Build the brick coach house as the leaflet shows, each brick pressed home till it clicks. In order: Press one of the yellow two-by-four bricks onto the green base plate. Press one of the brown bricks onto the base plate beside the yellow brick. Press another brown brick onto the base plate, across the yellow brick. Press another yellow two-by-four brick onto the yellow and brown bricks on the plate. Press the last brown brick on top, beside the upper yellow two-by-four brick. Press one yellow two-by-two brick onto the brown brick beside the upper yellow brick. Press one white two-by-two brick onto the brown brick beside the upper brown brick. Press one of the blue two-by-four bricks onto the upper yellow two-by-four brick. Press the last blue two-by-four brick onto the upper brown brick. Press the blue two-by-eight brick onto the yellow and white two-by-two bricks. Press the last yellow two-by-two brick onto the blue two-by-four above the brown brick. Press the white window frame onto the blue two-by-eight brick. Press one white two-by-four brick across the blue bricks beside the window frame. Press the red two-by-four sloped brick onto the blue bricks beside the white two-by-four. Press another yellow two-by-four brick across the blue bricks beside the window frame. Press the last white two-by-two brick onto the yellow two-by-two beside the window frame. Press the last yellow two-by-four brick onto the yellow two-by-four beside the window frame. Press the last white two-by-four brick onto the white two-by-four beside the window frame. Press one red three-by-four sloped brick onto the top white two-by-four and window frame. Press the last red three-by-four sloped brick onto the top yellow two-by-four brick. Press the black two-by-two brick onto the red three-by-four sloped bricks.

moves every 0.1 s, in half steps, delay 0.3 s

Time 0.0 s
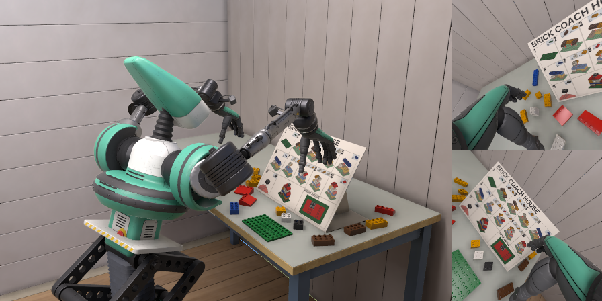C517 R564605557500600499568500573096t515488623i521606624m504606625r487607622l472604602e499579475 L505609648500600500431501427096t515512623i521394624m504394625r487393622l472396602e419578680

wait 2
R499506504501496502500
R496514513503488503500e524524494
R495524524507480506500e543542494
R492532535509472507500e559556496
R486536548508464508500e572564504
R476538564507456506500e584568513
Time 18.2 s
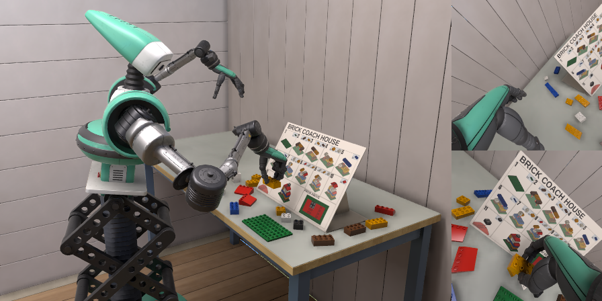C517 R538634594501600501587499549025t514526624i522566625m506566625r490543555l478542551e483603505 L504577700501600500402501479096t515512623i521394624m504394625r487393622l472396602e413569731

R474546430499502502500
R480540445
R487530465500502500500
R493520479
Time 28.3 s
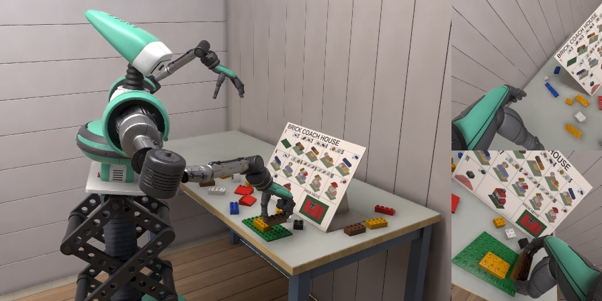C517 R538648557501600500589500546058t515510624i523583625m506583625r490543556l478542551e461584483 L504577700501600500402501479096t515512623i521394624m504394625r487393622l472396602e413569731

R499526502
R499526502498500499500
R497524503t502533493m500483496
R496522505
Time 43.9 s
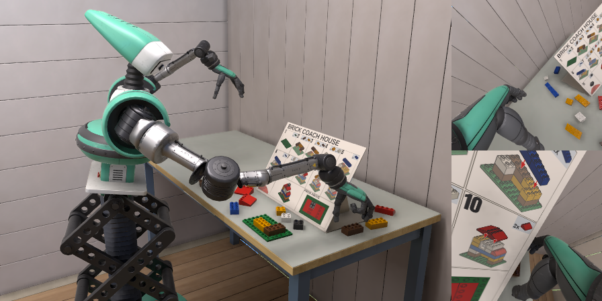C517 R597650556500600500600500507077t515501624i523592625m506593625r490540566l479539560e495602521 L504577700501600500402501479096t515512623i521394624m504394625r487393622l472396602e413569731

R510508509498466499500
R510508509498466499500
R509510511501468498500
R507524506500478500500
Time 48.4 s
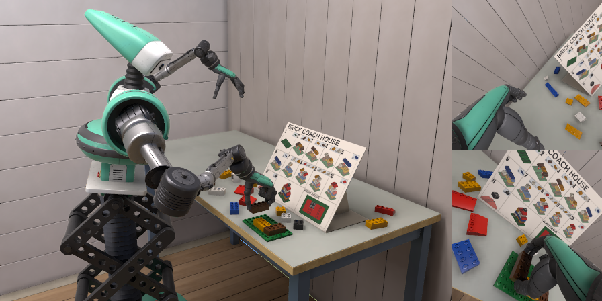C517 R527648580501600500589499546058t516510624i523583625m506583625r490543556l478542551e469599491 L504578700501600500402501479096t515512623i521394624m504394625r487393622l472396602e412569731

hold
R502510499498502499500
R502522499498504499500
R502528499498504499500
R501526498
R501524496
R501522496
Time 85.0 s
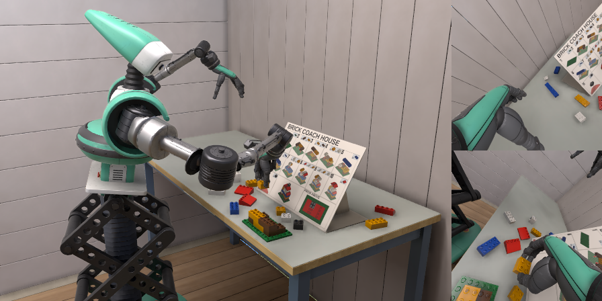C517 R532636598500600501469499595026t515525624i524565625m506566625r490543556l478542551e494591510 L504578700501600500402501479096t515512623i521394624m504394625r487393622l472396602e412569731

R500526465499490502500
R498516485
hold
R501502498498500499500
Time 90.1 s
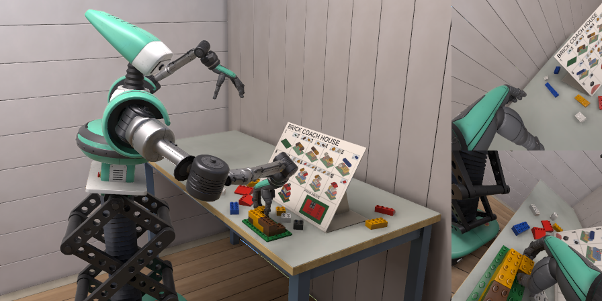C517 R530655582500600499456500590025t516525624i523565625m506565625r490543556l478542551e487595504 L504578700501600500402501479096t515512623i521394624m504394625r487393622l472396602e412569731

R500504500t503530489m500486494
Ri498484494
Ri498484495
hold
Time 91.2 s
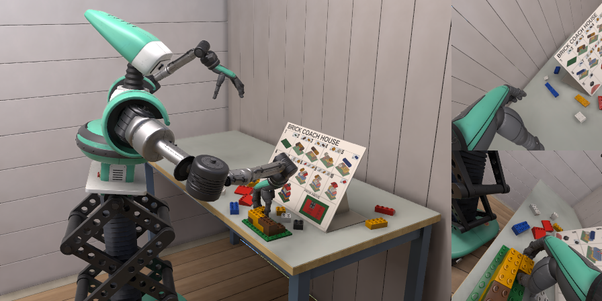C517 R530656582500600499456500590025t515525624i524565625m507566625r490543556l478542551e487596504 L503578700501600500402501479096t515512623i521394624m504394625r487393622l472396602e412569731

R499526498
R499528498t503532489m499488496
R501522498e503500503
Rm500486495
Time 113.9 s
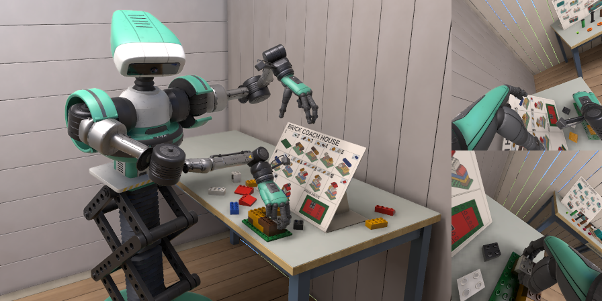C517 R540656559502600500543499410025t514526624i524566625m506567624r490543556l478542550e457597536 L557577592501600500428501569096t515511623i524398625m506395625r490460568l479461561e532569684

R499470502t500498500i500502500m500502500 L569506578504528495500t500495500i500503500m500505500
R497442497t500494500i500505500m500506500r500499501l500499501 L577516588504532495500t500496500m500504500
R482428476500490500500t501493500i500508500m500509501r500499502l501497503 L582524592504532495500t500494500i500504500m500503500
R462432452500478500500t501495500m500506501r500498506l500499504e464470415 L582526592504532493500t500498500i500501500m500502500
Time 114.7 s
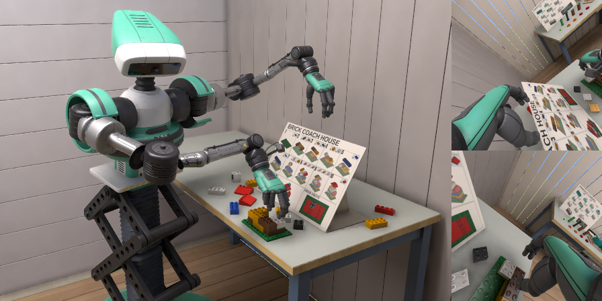C517 R535642554502600500552499414044t514517624i524576625m506577625r490541560l478540554e454593527 L583579619506600503454500589064t515492624i524413626m506413625r490460566l479461559e522568696

R433452414501450502500l500500502e383472413 L558532597504530485500
R433458414501450502500t500501500r500500501e375474427 L538552594505538483500t500501500
R433458413500452500500l500500501e371476441 L516572583504546485500
R431458412500454500500 L501586571502554486500
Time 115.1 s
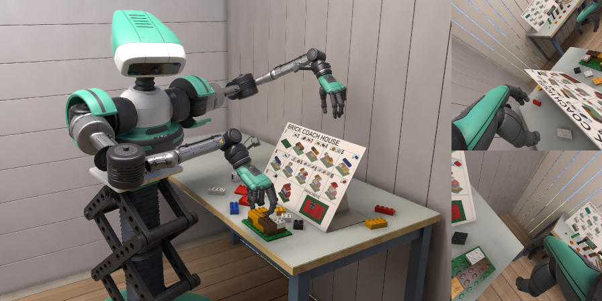C517 R522631537502600500575499434045t515517624i524577625m506577625r490540565l479539558e436587506 L599584638514599503471501596065t515493624i524413626m506413625r490460566l479461559e520568698

R428460411499458502500 L489598561501560490500
R430460410499464502500 L486598556500560492500
R433462413500470500500 L485602552500560494500
R440466419500476500500 L484608548498558493500
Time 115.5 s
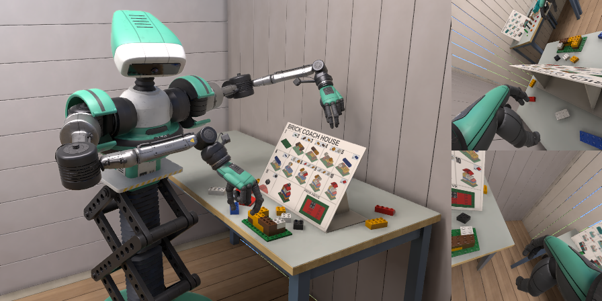C517 R508623520501600500593499462044t515517624i524577625m506577625r490540566l478539560e411582493 L602599654524597499504500600066t515493624i524413626m506412625r490460566l479461559e517568701

R449474430500480500500 L486612544498554493500
R458482444499484502500 L489614540499548496500
R471494463499490502500 L491612531499538496500
R482500476499494502500 L495606524499528498500
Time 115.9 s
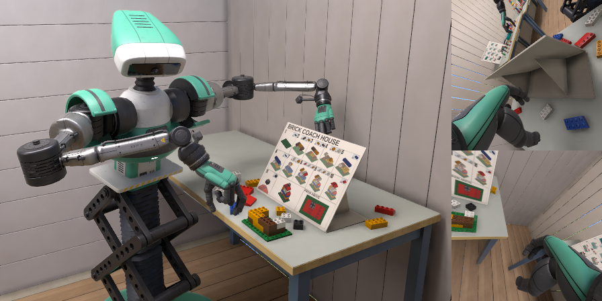C517 R494615501502600500598499483044t515517624i524577625m506577625r490540566l478539560e387579491 L598623665525596486547500589066t515493624i524413626m506412625r490460566l479461559e519570699

R493504490 L496592515499518498500
L498574508501510498500
R500500500 L499550504501504498500
L499530502
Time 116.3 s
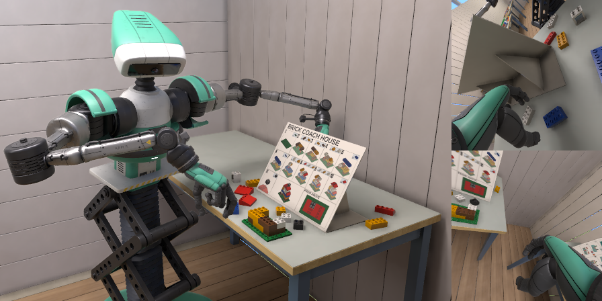C517 R490614496501600500599499488044t515517624i524577625m506577625r490540566l478539560e382578492 L597642669523595480563500577066t515493624i524413626m506412625r490460566l479461559e524573694

L499512502
hold
hold
hold
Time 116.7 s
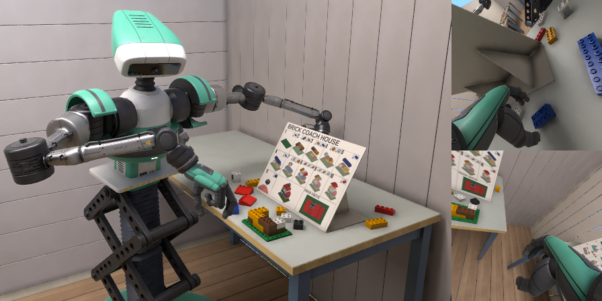C517 R490614496500600500599500488044t515517624i524577625m506577625r490540566l478539560e382578492 L597651670523595479566500575066t515493624i524413626m506412625r490460566l479461559e527577691

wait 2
L503518497502504501500t500498500i500502500m500503500
L505536497t500492500i500508500m500508500
L505546497t500488500i500511500m500512500
L502540501t500489500i500511500m500512500
L500528500t500490500i500512500m500512500
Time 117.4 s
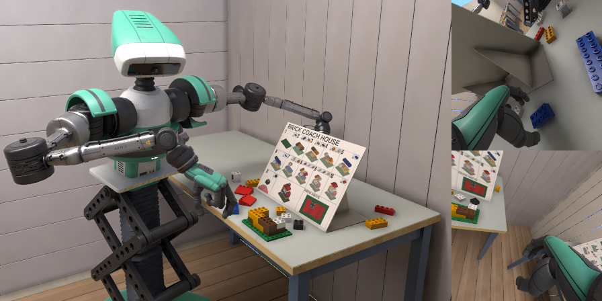C517 R490614496501600500599499488044t515517624i524577625m506577625r490540566l478539560e382578492 L597653670523595480567500574064t515493624i524414626m506414625r490460566l479461559e528578690

L500514500t500490500i500512500m500512500
L500506500t500490500i500512500m500511500
Lt500490500i500506500m500505500
Lt500493498i499504498m500503498
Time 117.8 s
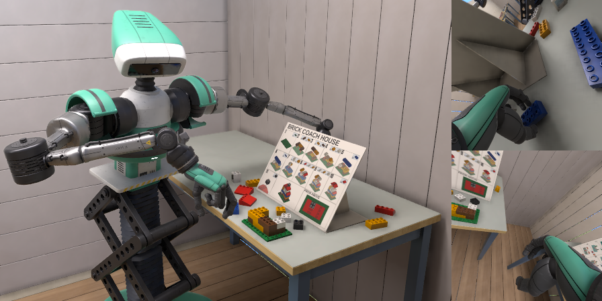C517 R490614496500600500599500488044t515517624i524577625m506577625r490540566l478539560e382578492 L597661670523595480567500574036t515479625i524428626m506429625r490460566l479461559e531582685

Lt502477492i498511496m500510495r500500497l500500498
Lt504465485i497518493m499517492
Lt504463484i498519493m499518492r500500497l500500497
Lt504462483i498520492m499519491r500500497
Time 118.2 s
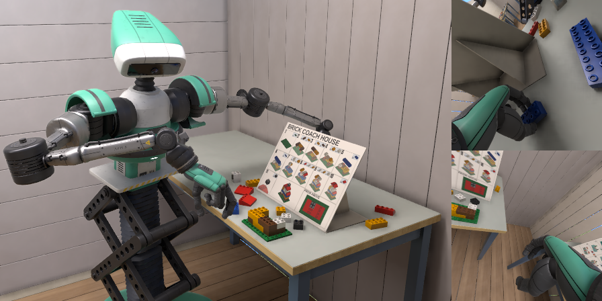C517 R490615496501600500599500488044t515517624i524577625m506577625r490540566l478539560e382578492 L597661670523595480567499574028t515476625i524433626m506433626r490460566l479461559e531582685

Li498521492r500500497l501499498
L500496500r500500497l501499498
L500486500t504464484i497520493r500500497l500499498
L500472500t504465485i497519493m500518492l500500498
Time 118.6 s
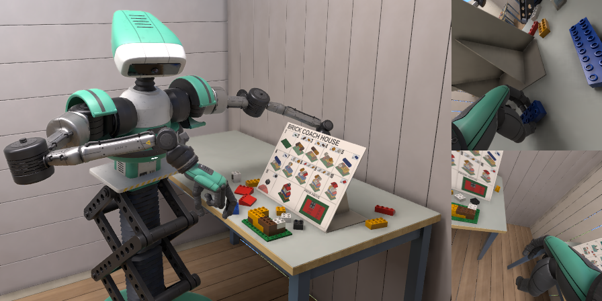C517 R490615496500600500599500488044t515517624i524577625m506577625r490540566l478539560e382578492 L597661670523595480567500574025t515474624i524434625m506434625r490460562l479460556e531582685

L498452501t504467487i497518494m500517493r500499497l500500498
L499432498
L499406487t504468487m499516493l500499498
L499390475t504469488i498517494r499499499
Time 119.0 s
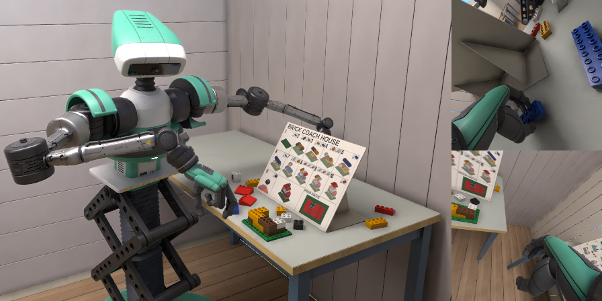C517 R490615496500600500599500488044t515517624i524577625m506577625r490540566l478539560e382578492 L598658669523595480567499574026t515474624i523434625m506434625r490460559l479459553e530581686

L497380460
L498376449499498502500t503469488r499499499
L498376441r500499499
L499376437
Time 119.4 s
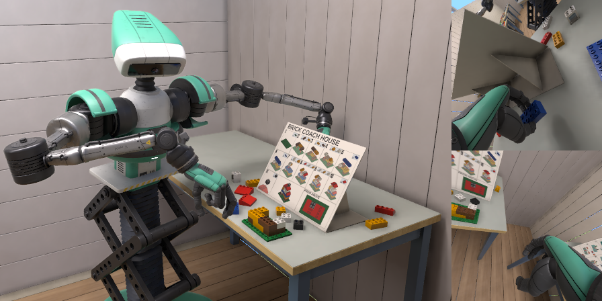C517 R490614496500600500599500488044t515517624i524577625m506577625r490540566l478539560e382578492 L597639666523595480567499574026t516474624i523433625m506434625r490459557l478459551e526575692

L500378435500498500500
L498380433
L494382432500498500500
L489384428
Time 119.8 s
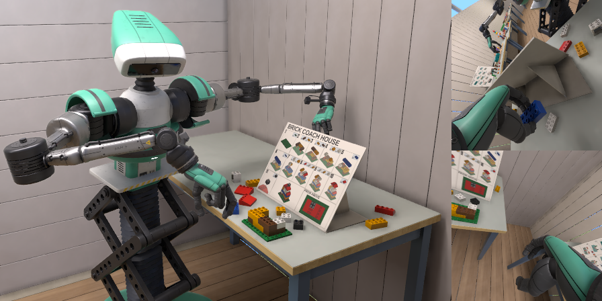C517 R490615496500600500599500488044t515517624i524577625m506577625r490540566l478539560e382578492 L597614655523595480566499575026t516474624i523433625m506434625r490458556l478458551e524571695

L479392421499498502500e525490472
L464404415e519486478
L443426409
L422456409498502499500
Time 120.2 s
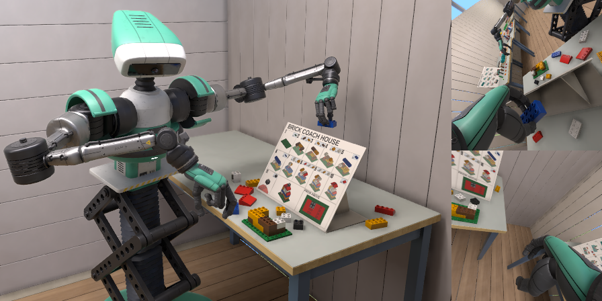C517 R490615496500600500599500488044t515517624i524577625m506577625r490540566l478539560e382578492 L596590641524595481565499576026t516474624i523433625m506434625r490458556l478459551e528570690

L406496415
L397530425498504499500
L394554433499506502500e463506544
L393562437499508502500e469508535
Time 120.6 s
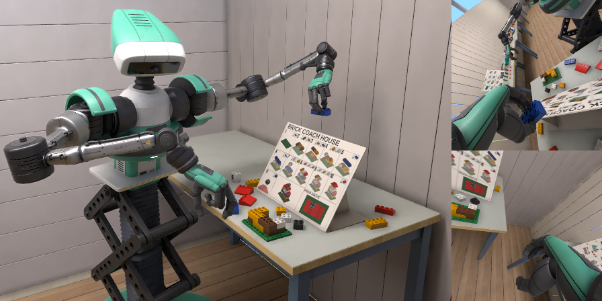C517 R490615496500600500599500488044t515517624i524577625m506577625r490540566l478539560e382578492 L583578623524595481565499576026t516474624i523433625m506434625r490458556l478459551e530568688

Re498496499 L396564435499510502500e477510523
L397556429498512501500
L397548423498516501500
L399548417499522502500
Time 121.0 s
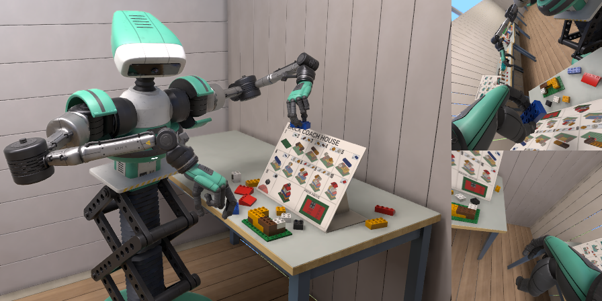C517 R490615496500600500599500488044t515517624i524577625m506577625r490540566l478539560e382578492 L562588610523595481568499574026t516474624i523433625m506434625r490458556l478459551e523569695

L405540409499526502500
L415538405499530502500
L427558413498528501500
L440586427498524501500
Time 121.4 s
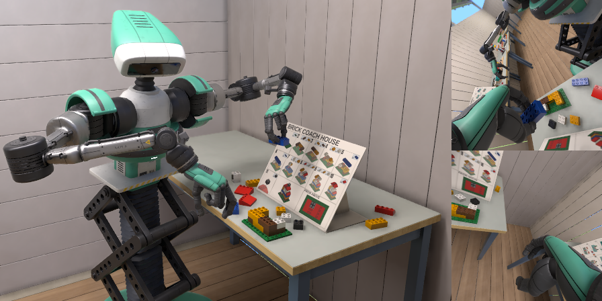C517 R490614496501600500599500488044t515517624i524577625m506577625r490540566l478539560e382577492 L542597594521595478576499565026t516474624i523433625m506434625r490458556l478459551e524570695

L456614448498518501500e524520459
L472626467498512499500e515518475
L485628481498506499500e509520484
L491620489500504500500
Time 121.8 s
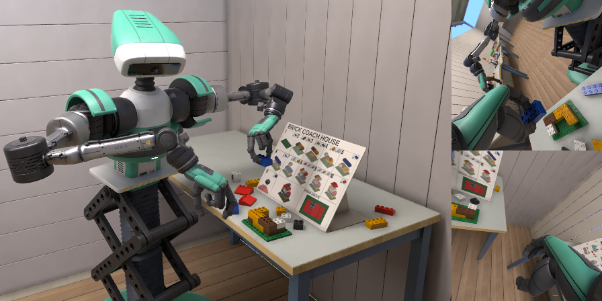C517 R490615496500600500599500488044t515517624i524577625m506577625r490540566l478539560e382577492 L527610577515595474587500550026t516474624i523433625m506434625r490458556l478459551e533573683

L495600495
L498582499
L499556502
L499534502
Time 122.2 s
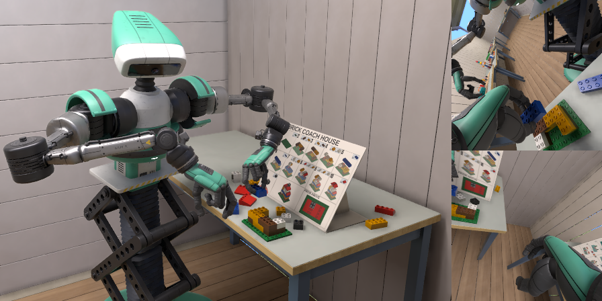C517 R490614496501600500599500488044t515517624i524577625m506577625r490540566l478539560e382577492 L524634573514595473589500546026t516474624i523433625m506434625r490458556l478459551e536577678

L500514500
L500504500
hold
hold
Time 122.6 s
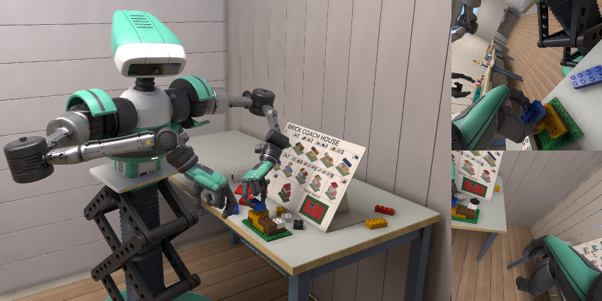C517 R490614496500600500599500488044t515517624i524577625m506577625r490540566l478539560e382577492 L524645573514595473589500546026t516474624i523433625m506434625r490458556l478459551e536581676

hold
L500506500498504499500
L500512500498506499500
L500516500
L502514501
L499512502
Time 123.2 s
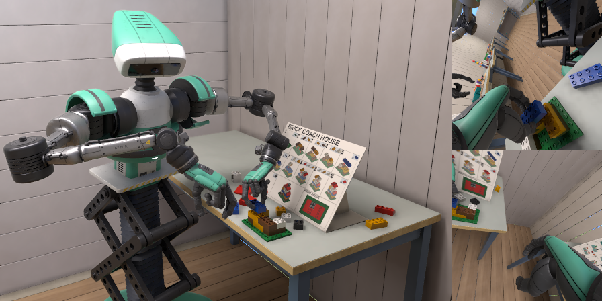C517 R490615496500600500599500488044t515517624i524577625m506577625r490540566l478539560e382577492 L524646573514595472590500544026t516474624i523433625m506434625r490458556l478459551e536581676

L499508502t502469488i499517495r500499500
L498504499
L500502500
hold
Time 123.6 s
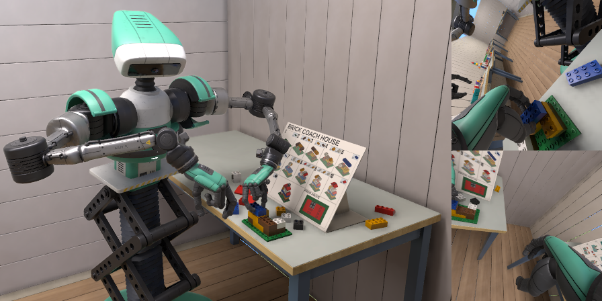C517 R490615496500600500599500488044t515517624i524577625m506577625r490540566l478539560e382577492 L524649573513595472590500543026t515474624i523434625m506434625r490458556l478459551e536582675

hold
Lt502470489i497516495
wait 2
L500504500
L500508500
L500512500
L500516500
L500520500t503469488i498517494
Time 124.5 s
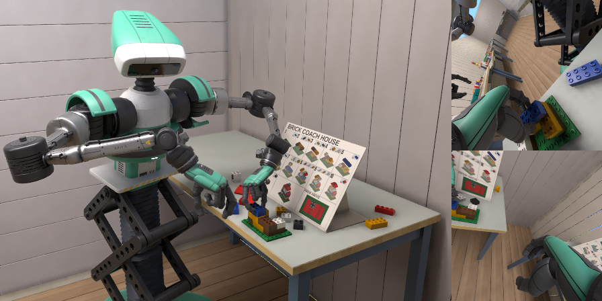C517 R490614496500600500599500488044t515517624i524577625m506577625r490540566l478539560e382577492 L524649573513595472590500543026t515474624i524434625m506434625r490457556l478458551e536582675

L500522500
L499522502t504467487m499516493
L502518501t504463485i498518494m499517493
Lt505461484m499517493
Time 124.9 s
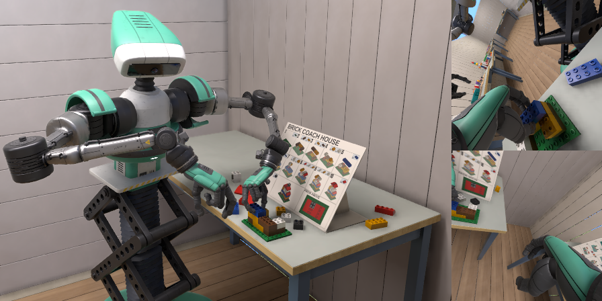C517 R490614496501600500599499488044t515517624i524577625m506577625r490540566l478539560e382577492 L524650573514595472590500544026t515474624i523434625m506434625r490457556l478458551e536582675

Lt505461483i498519493
hold
Lt504470489i498515495m500513495
L502508501t501489498i499505499m500505499
L502502501t500501500i500499500m500499500
L502500501t500501500i500499500
L502494501t500501500i500498500m500498500
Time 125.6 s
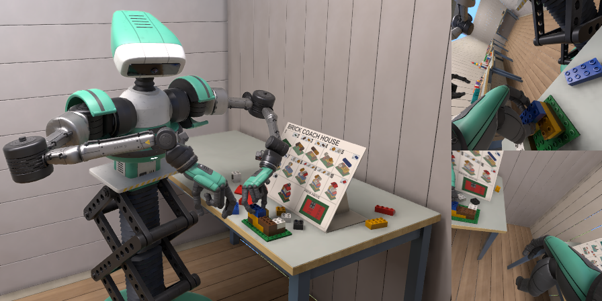C517 R489614496501600500599499488044t515517624i524577625m506577625r490540566l478539560e382577492 L524650573514595471590500543026t514475624i524435625m506435624r490457556l478458551e536583675

L500472500t500502500i500498500m500498500
L496448501500504500500t500505500i500494500m500494500r500501501l500501501
L484440506504520501500t501510500i500489500m500488500r500500503l500501504
L472448511510538503500t501513500i500484500m500484501r500501504l500501503
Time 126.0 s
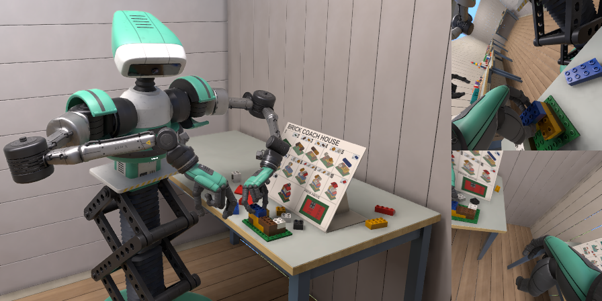C517 R490615496500600500599500488044t515517624i524577625m506577625r490540566l478539560e382577492 L524650573513595472590500543031t514478624i524432625m506432624r490457556l478458551e536582675

L461460512515544504500t501512500i500486500m501486501r500501503l501501506
L459468511515540504500r500503504
L464478511513530504500r500502504e514494466
L473484509512520503500m500499500r500502503l500500502
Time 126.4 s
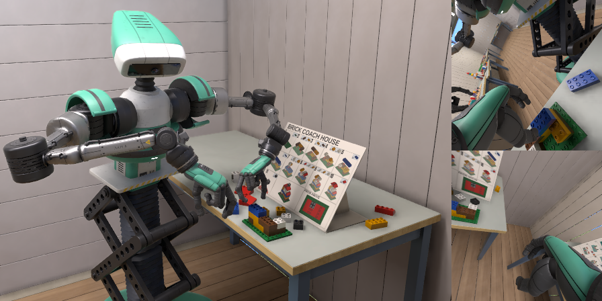C517 R490614496501600500599499488044t515517624i524577625m506577625r490540566l478539560e382577492 L520639575508596474596499528055t515489624i524418625m506418625r490458560l478460554e537581674

L484492506r500500502
Lr500500502
L500500500500500500500
Lr500499501
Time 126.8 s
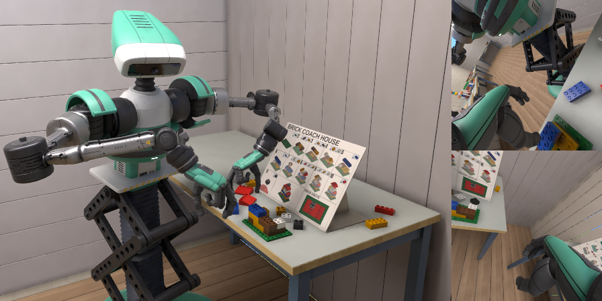C517 R490614496500600500599500488044t515517624i524577625m506577625r490540566l478539560e382577492 L513635577502598482600500509066t515494624i524413625m506413625r490461564l479460559e540580668

Lr500499501
B500499504
B499498517
B498496535
B497494552
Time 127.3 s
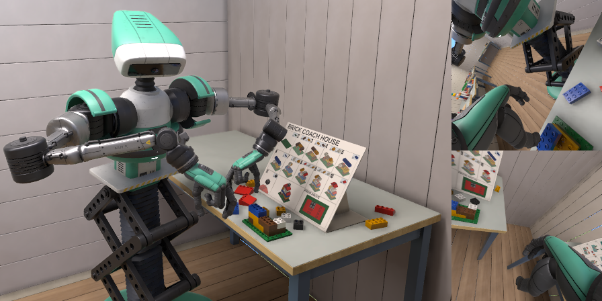C517 R490614496500600500599500488044t515517624i524577625m506577625r490540566l478539560e382577492 L513635577502598482600500509067t515494624i524413625m506413625r490460566l479460559e540580667

B497491563
B497490570
B497491570
B497492564
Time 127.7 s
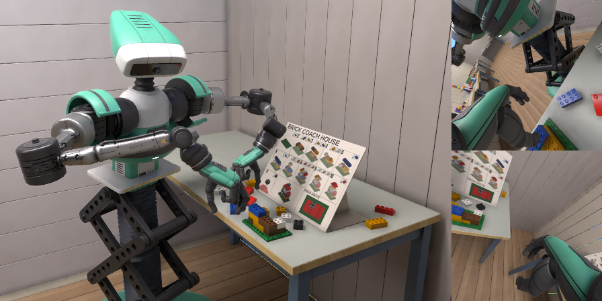C517 R500615503500600500600500499044t515517624i524577625m506577625r490540566l478539560e391577488 L515635586504598482598500519067t515494624i524413625m506413625r490460566l479460559e534580676

B498494551
L499500502 B498495535
B499498516
hold
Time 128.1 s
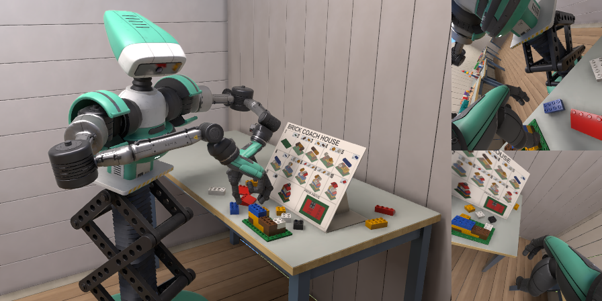C517 R516615517500600500599500517044t515517624i524577625m506577625r490540566l478539560e411577483 L515635602507598483593500537067t515494624i524413625m506413625r490460566l479460559e517580694

hold
hold
hold
L496510501504510501500
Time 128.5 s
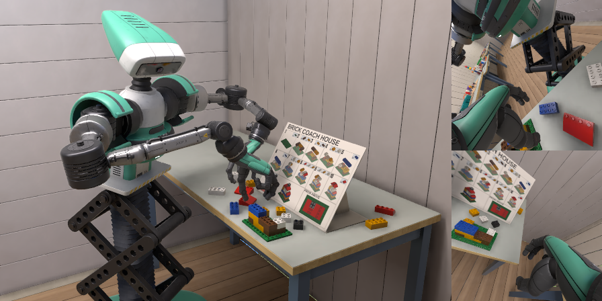C517 R519614521500600500598500521044t515517624i524577625m506577625r490540566l478539560e419577482 L514635605508598484591500541067t515494624i524413625m506413625r490460566l479460559e510580699

L490524499510524503500
L478542496515540506500
L471552492519546505500
L466554488519544505500
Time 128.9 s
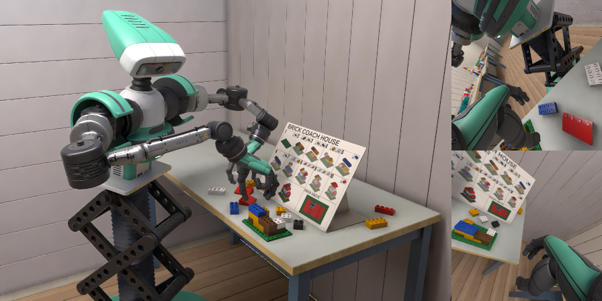C517 R519614521500600500598500521044t515517624i524577625m506577625r490540566l478539560e418577482 L514636606507599485593500537067t515494624i524413625m506413625r490460566l479460559e511580699

L468548487516536502500
L477538492510524501500
L489526495
L496514499
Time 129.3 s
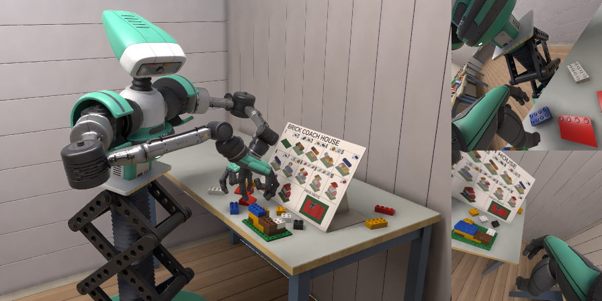C517 R519615521500600500598500521044t515517624i524577625m506577625r490540566l478539560e418577482 L507647604500600497600500506067t515494624i524413625m506413625r490460566l479460559e518586684

L498504499500500500500
hold
hold
hold
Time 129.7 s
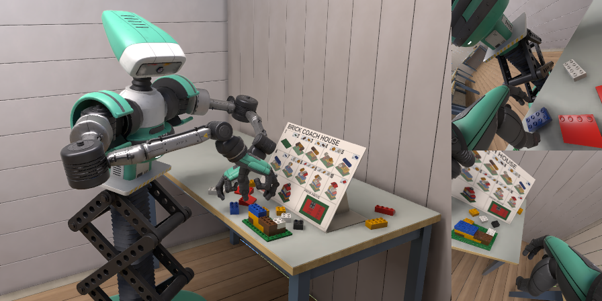C517 R519614521500600500598500521044t515517624i524577625m506577625r490540566l478539560e418577482 L506651603500600499600500501067t515494624i524413625m506413625r490460566l479460559e519588681

L502516501t500493500i500506500m500506500e502498494
L502534499500502500500t500487500i500512500m500511500
L501542498t500487500i500513500m500512500
L500538500t500488500i500512500m500512500
L500526500t500491500i500512500m500512500
L500514500501500498500t500491500i500511500m500512500
